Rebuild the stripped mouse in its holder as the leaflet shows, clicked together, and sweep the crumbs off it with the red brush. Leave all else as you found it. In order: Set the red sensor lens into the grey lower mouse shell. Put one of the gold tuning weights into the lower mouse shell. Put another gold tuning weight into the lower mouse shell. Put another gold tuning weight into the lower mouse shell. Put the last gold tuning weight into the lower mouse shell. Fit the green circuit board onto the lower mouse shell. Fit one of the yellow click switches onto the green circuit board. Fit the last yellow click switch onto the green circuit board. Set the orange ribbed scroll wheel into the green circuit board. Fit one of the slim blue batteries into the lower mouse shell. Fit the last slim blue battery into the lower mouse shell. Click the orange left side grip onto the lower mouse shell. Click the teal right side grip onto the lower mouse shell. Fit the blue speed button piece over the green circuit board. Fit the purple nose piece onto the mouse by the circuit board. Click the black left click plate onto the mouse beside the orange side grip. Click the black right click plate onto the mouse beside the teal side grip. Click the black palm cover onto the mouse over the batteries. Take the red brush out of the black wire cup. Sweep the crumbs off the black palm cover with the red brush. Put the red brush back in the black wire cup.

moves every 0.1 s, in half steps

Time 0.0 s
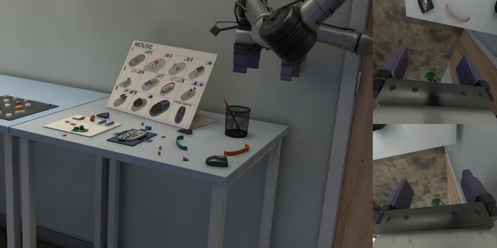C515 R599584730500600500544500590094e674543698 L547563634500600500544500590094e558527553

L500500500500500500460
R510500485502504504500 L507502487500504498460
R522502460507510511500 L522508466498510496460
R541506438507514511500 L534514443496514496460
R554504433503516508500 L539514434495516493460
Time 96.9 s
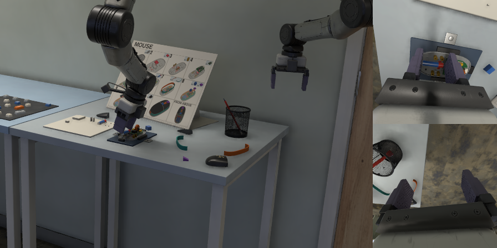C515 R592588699500600500600500492094e623514629 L454626676469594515543500590043e452535605

L500508500
L502508500
L500510500
L500514500
L500516500
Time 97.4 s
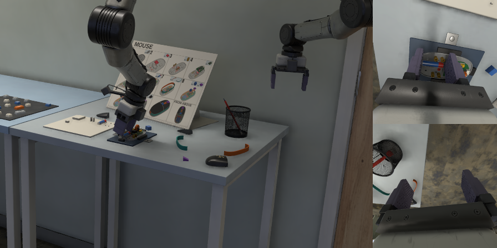C515 R592588699500600500600500492094e623514629 L455628676469594515543500590043e453535606

L500516500
L500514500
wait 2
L500508500
L500502500500500502510
L500502500500500502503
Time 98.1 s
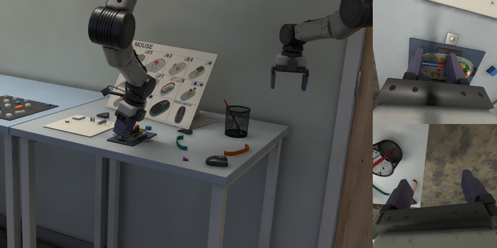C515 R592588699500600500600500492094e623514629 L455628676469594515543500590043e453536606

hold
hold
hold
hold
hold
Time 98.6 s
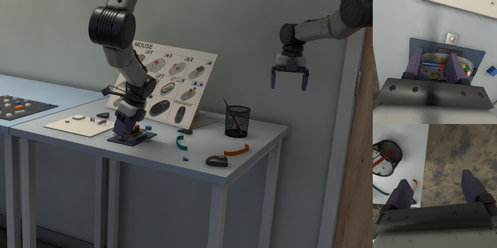C515 R592588699500600500600500492094e623514629 L455628676469594515543500590046e453536606

hold
hold
L500478500
L498454504500500500508
L483452526
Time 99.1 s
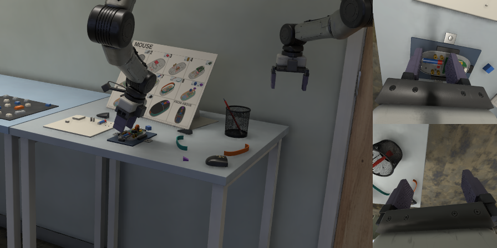C515 R592587699500600500600500492094e623514629 L454623677469594515543500590046e452534604

L466464551e467502527
L451480577500502500500
L442494590
L439500594
L439500594e471518577
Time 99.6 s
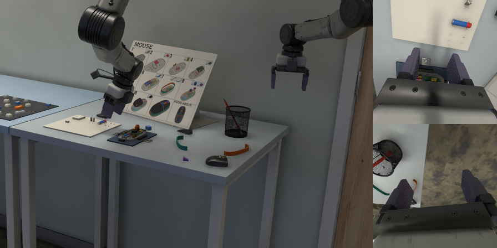C515 R592587699500600500600500492094e623514629 L441618697469594515544500590054e444538618

L442500590
L447500581
L466510555
L483518530
L493514511
